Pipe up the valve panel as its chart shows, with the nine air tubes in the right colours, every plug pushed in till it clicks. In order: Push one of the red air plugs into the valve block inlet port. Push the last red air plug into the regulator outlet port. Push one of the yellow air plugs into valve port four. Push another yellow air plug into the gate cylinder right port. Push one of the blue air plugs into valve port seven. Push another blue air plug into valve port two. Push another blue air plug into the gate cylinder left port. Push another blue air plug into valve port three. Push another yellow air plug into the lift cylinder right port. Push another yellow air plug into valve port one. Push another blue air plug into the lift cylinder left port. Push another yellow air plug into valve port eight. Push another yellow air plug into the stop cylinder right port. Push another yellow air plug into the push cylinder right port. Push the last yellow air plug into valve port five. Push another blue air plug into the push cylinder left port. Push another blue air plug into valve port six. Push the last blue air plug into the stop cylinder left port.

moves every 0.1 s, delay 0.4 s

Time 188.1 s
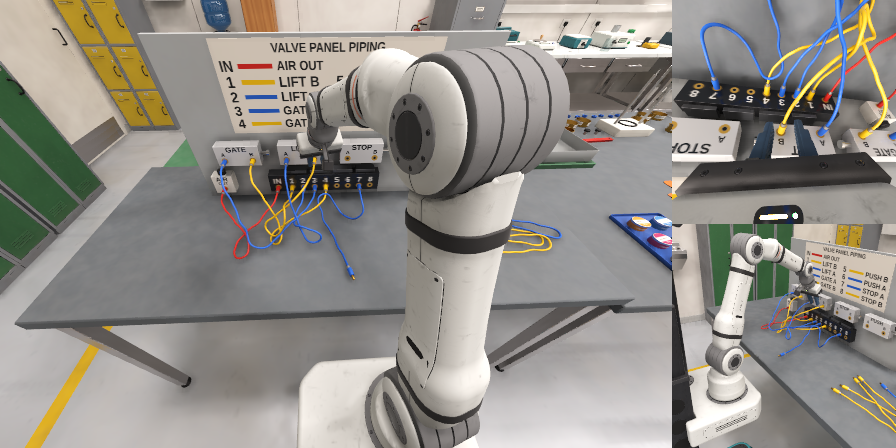C546 R487600409482584550406500466029e525521296 E497546

R548518490500485499500
R547518491500485499500
R548519491500484500500
R548519491500484500500
R548519491500485499500
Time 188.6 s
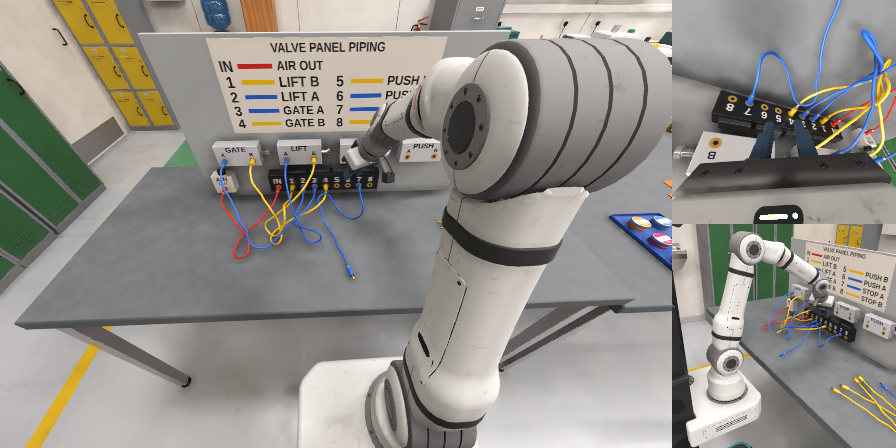C546 R514607403469584544418500442029e534520292 E497546

R548520491500485499500
R548520491500485499500
R548520491500486500500
R548520492500486500500
R548521492500487499500
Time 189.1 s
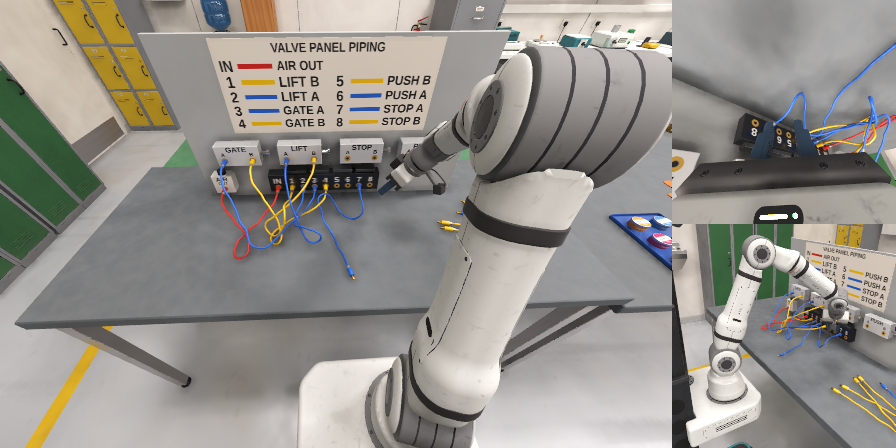C546 R539617399458584534438500422029e543522299 E497546

R549521492500487499500
R548520491500488500500
R549521492499489500500
R546520492499490499500
R542519493500491499500
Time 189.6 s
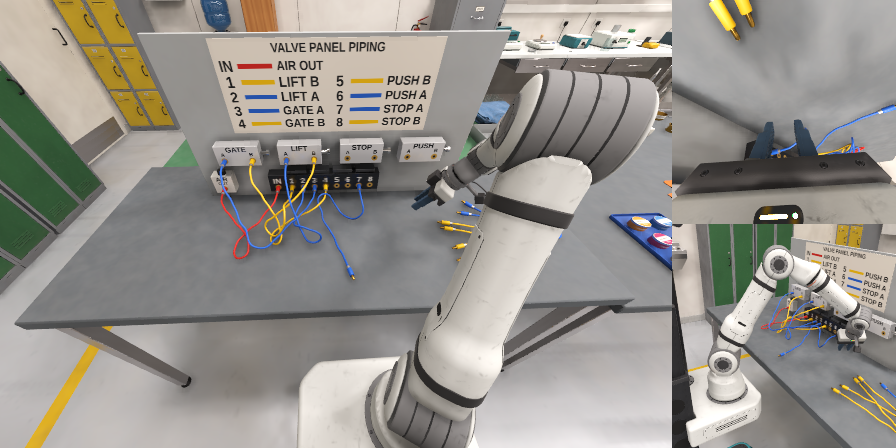C546 R565628394451584522460501408029e557528309 E497546

R536516495500494500500
R529513496500497500500
R519508497
R509503499
hold
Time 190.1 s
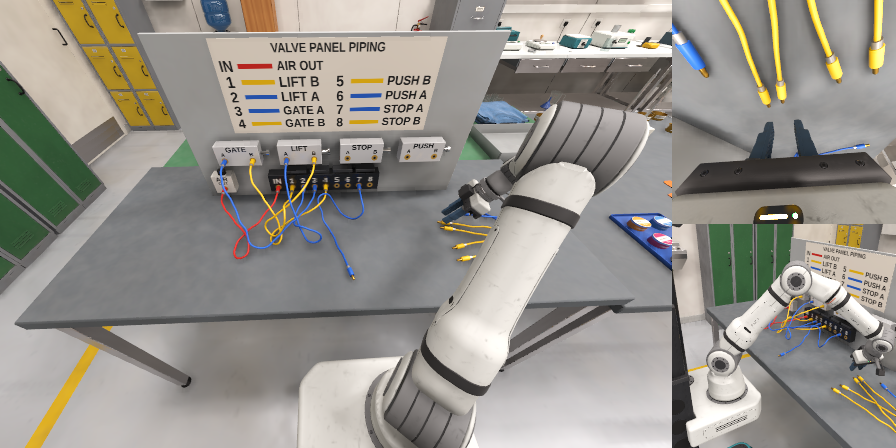C546 R589638390448584512478500402029e572538318 E497546

hold
hold
hold
R497502498500500499494
R495506497499500498500
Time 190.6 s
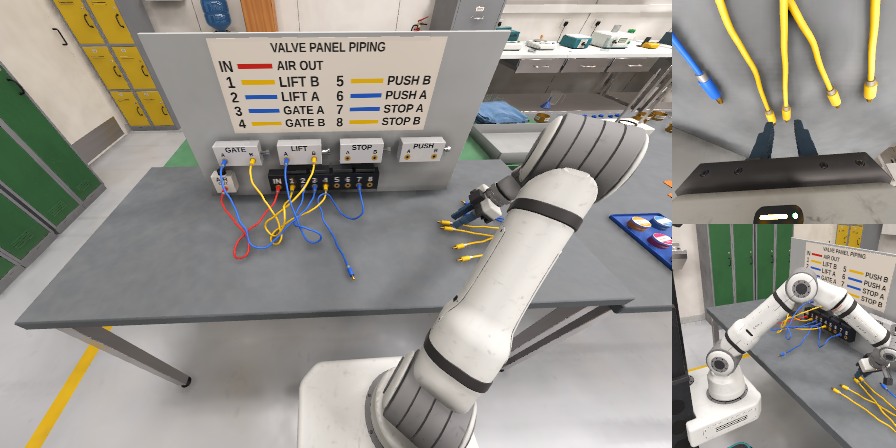C546 R596641390448584511479500402029e578543320 E497546

R495509496499501497500
R497512497
R498512498500501499500
R499510500
R500508500
R500505500
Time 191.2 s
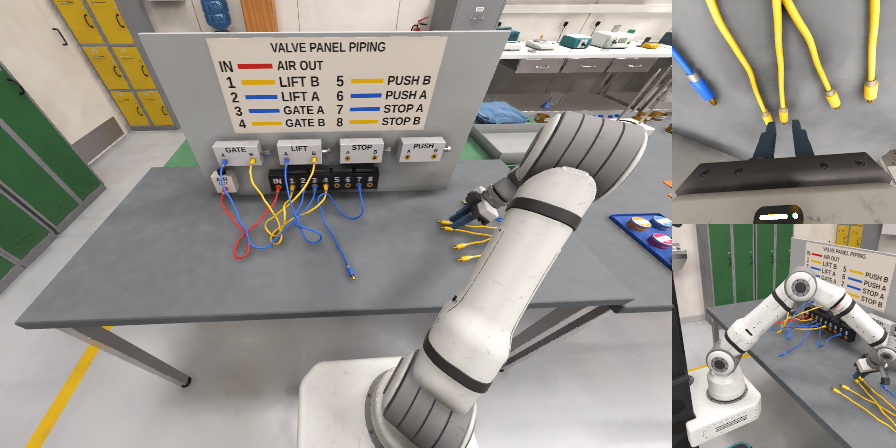C546 R595644389450586511479500402023e577542320 E497546

R500503500
hold
hold
hold
hold
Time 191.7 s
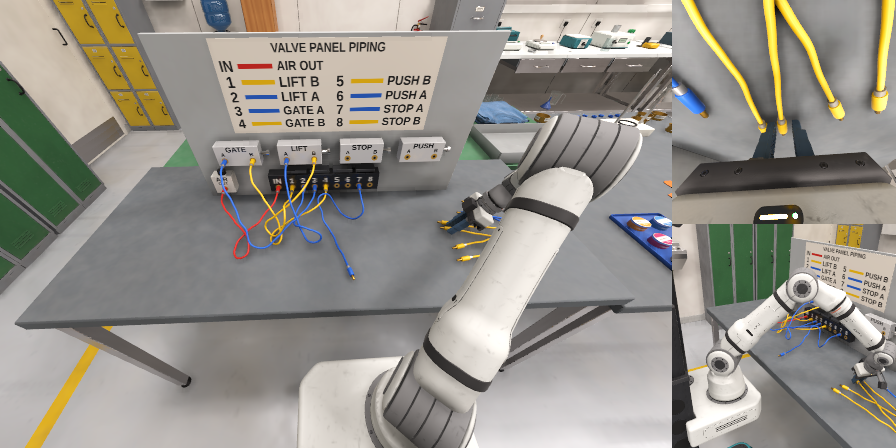C546 R594649388451586511478500402023e577543321 E497546

R500499500500500499477
hold
hold
hold
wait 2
R500494500500502501500
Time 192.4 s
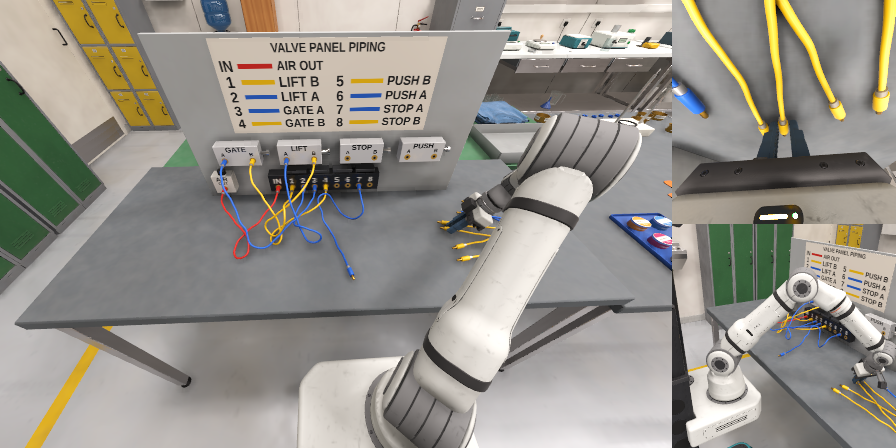C546 R594649388452587511478501402014e577543321 E497546

R498482501500506501500
R488476505500512500500
R471478510500517500500
R458484514500521500500
R452487517500524500500
R450490517500526501500
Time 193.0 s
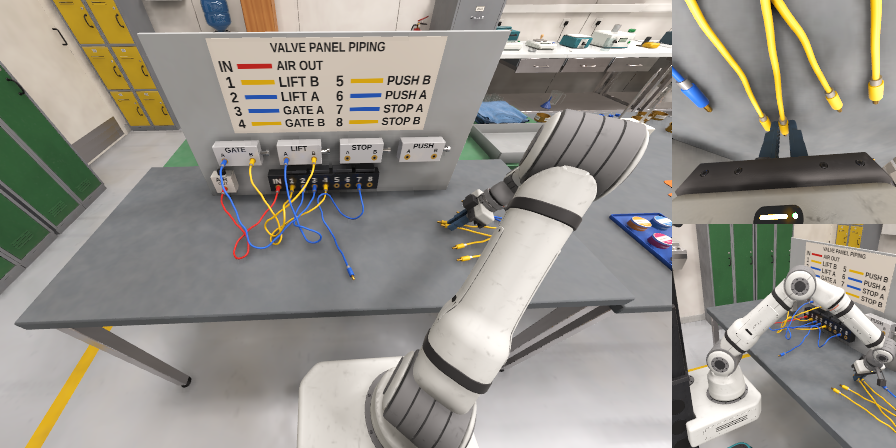C546 R593644389452586514472500404013e576541319 E497546

R449493517501528501500
R450496517501528500500
R451496516501528500500
R451497516501528501500
R452497515501527501500
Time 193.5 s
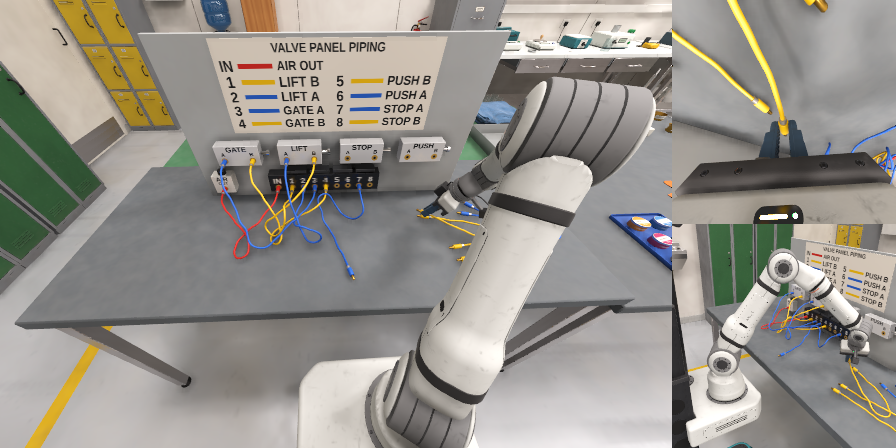C546 R570637397462586533435500424013e561531312 E497546

R456496514500524500500
R462496512500520500500
R469496514501516501500
R475498516501513501500
R483500519500511501500
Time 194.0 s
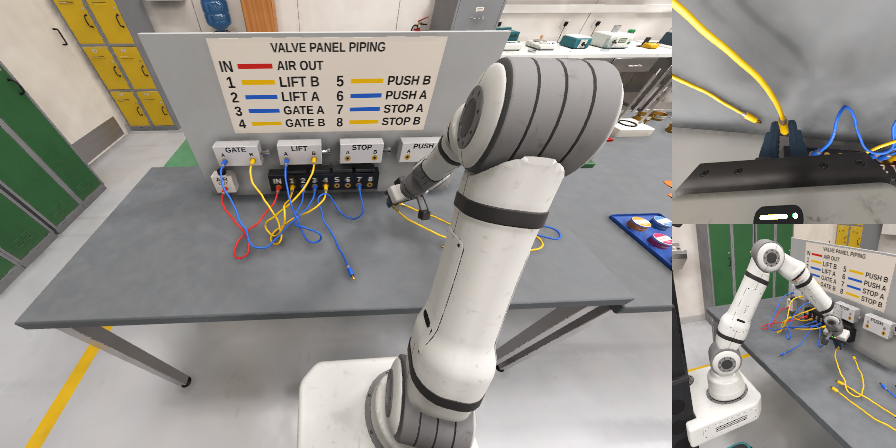C546 R544635405483586549406501465013e544525306 E497546

R492503521500510500500
R498504516500507500500
R500502508
hold
hold
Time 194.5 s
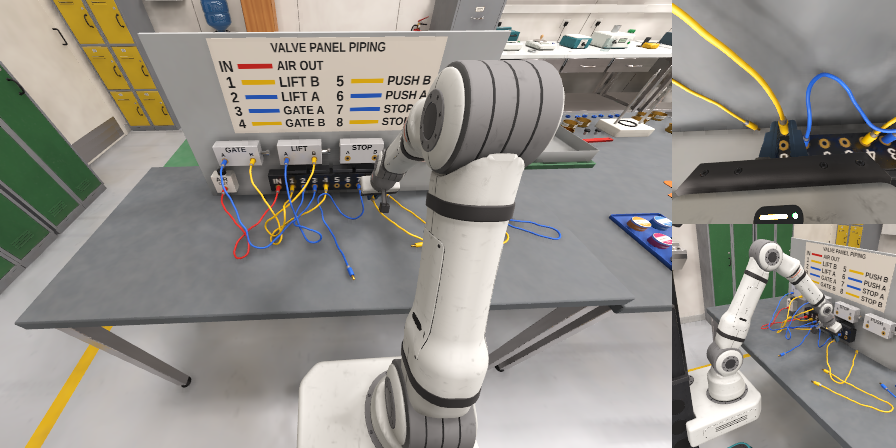C546 R530634414495585552401500490013e536526309 E497546

R500500499500501500500
hold
hold
R500500500
hold
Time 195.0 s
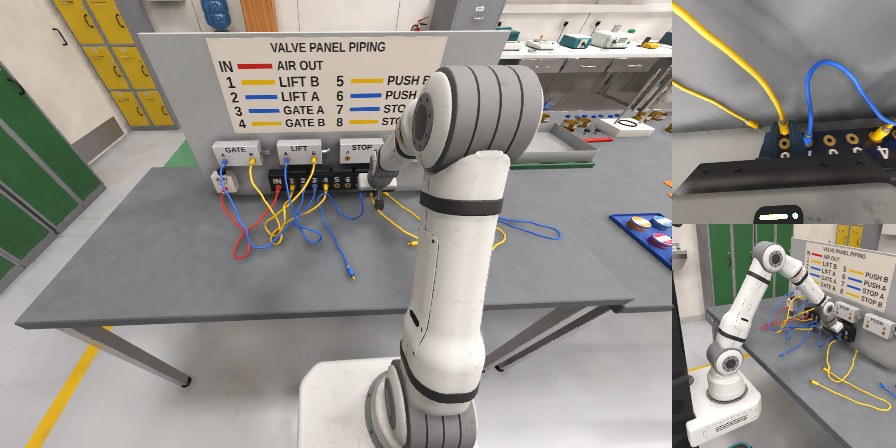C546 R530635417497585552400500494013e535527313 E497546

hold
hold
hold
hold
hold
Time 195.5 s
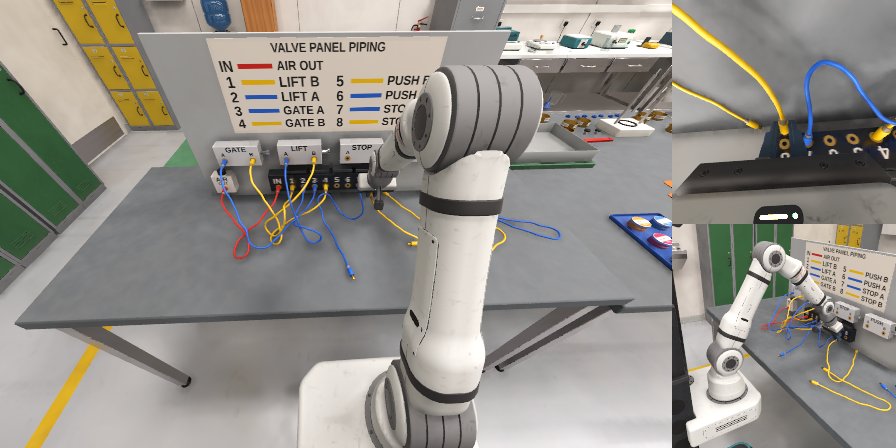C546 R530635417498585552400501495013e534527313 E497546

hold
hold
R501498507500501500500
R502496514500502500500
R502497515500502500500
R501498511
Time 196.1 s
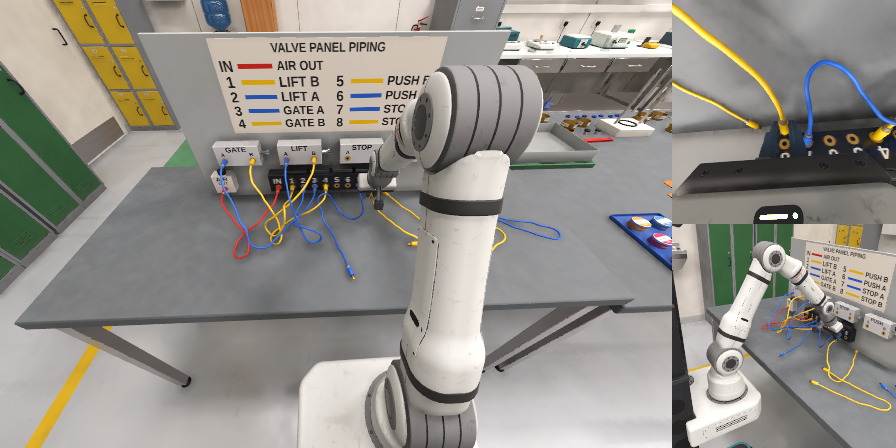C546 R530635417498585552400501495013e534527313 E497546

R500499508501500500500
R499500508
R499500509
R499499510
R500499511
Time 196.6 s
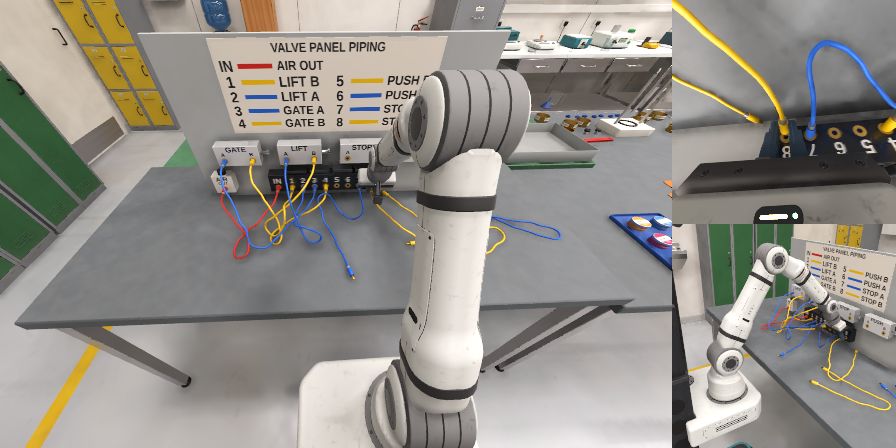C546 R531634422499585552400500497013e534529316 E497546

R500500510
R500500510
R500500508
R500500504
R500500501
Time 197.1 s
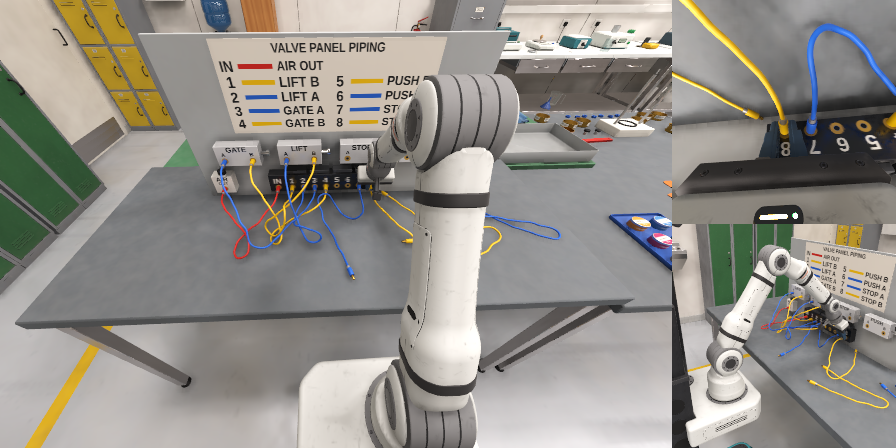C545 R530634426499586552400501497012e534531319 E497546

hold
hold
hold
R500500501501500500514
R500500501501500500510
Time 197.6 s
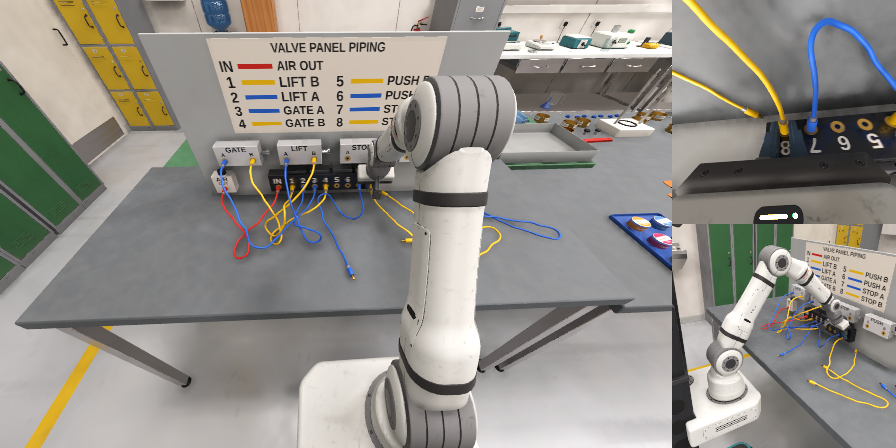C546 R530634427499585552400500497012e534531319 E497546

hold
hold
R500498498500500500500
R500487492500498500500
R502476485500494500500
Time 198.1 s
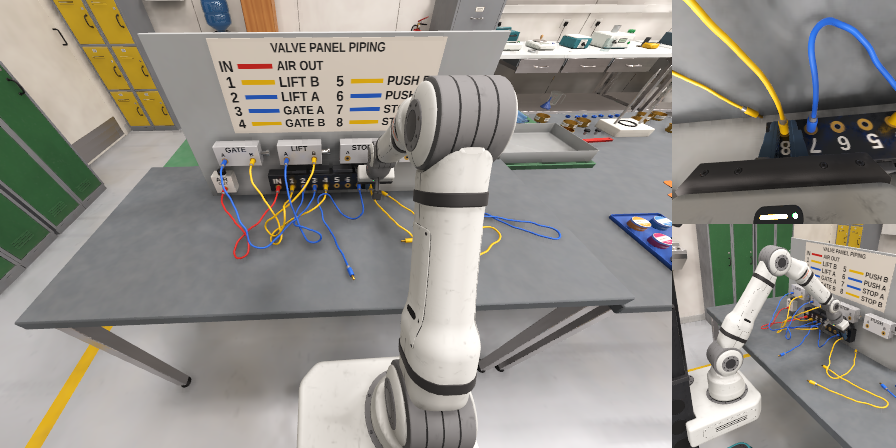C546 R530634427499585553400500497018e534531319 E497546

R509474484500490500500
R517479489500486500500
R525492495500483500500
R530503498500480500500
R533515502500477500500
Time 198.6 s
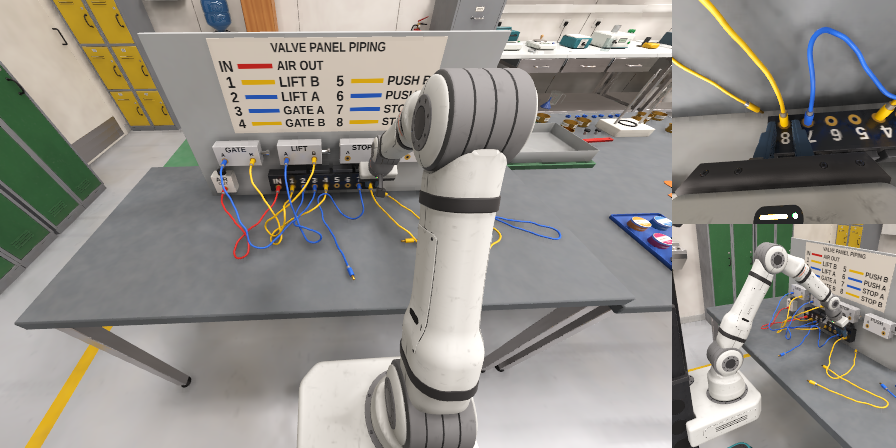C546 R531628423496585553400501491022e535528315 E497546

R532522506500475500500
R528529508500476500500
R522531510500478500500
R516528509501483500500
R511521507501489500500
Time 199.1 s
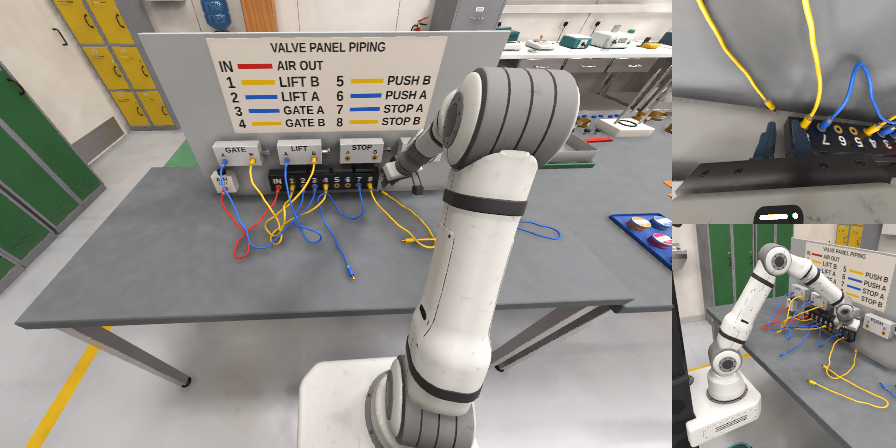C546 R546628421478585548410500457022e544528314 E497546

R506511503500494500500
hold
R500500500500500500500
hold
hold
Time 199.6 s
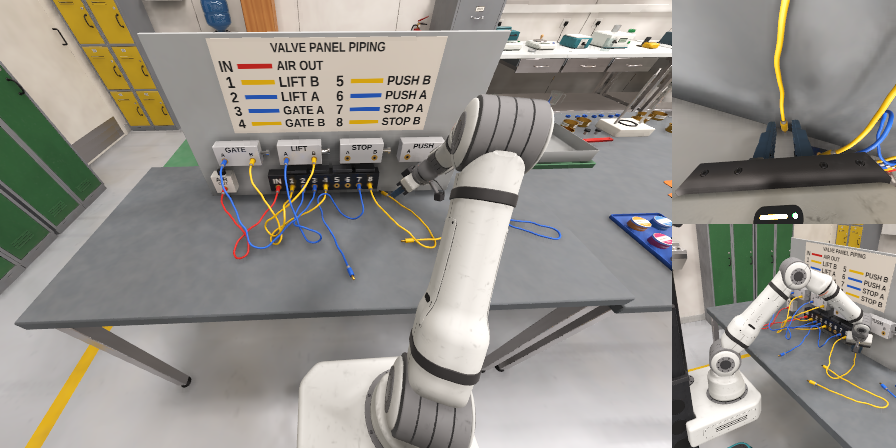C546 R555641425464584540426500433022e554539328 E497546

R497504503
R494508507500501500500
R493512508
R494513506
R497511504
R498508502
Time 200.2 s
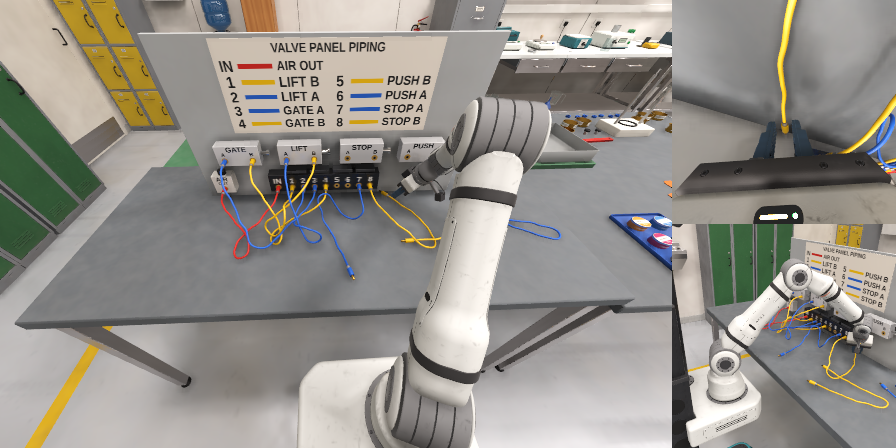C546 R555642426463585539427500431022e555540329 E497546

R499504500
hold
hold
hold
R500499500499500500478
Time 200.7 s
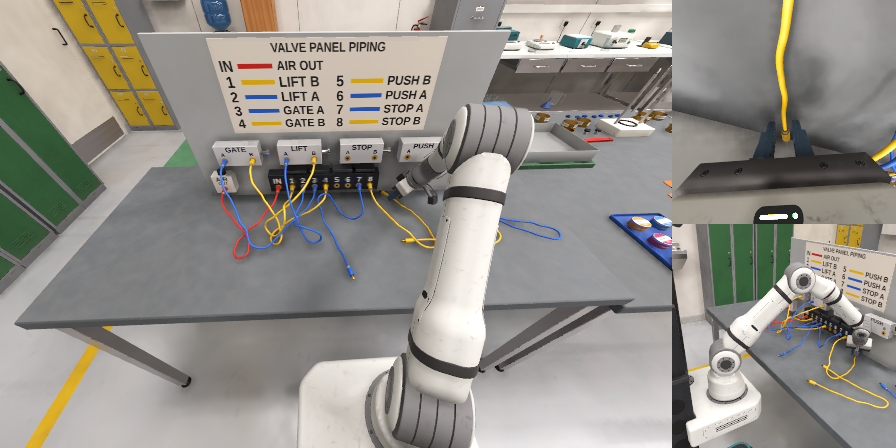C546 R552648429464585539427500432022e554544333 E497546

hold
R500500500
hold
hold
hold
hold
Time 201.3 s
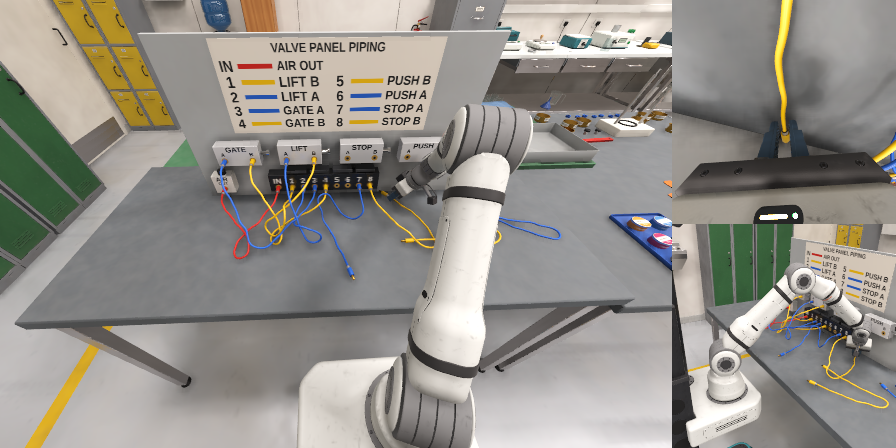C546 R552649429464585538427500432014e554544333 E497546

hold
R501499499
R502498497500501499500
R506498494
R510498489
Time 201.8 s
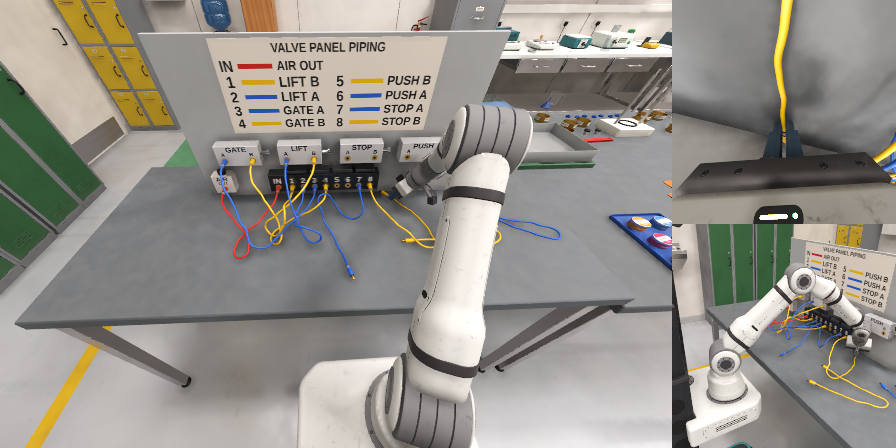C546 R552649429464585538427499432005e554544333 E497546

R513498486
R514499484
R512501485
R510502489
R505501494
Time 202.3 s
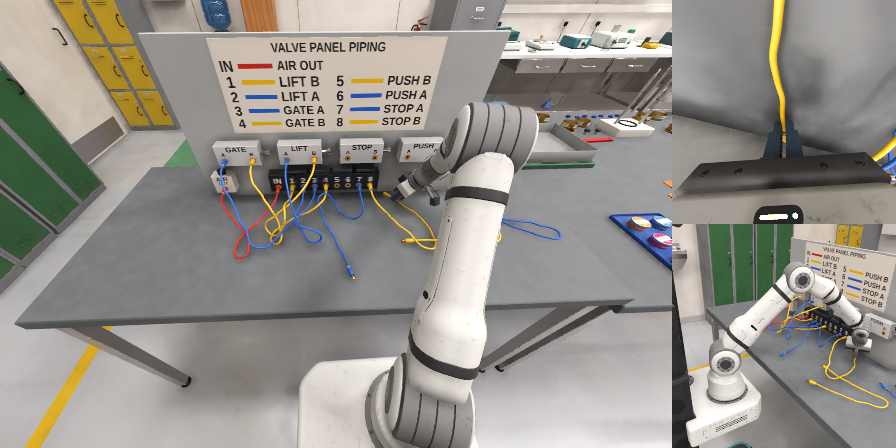C546 R555648427465585539426500433005e555543332 E497546

R502501498
hold
hold
hold
hold
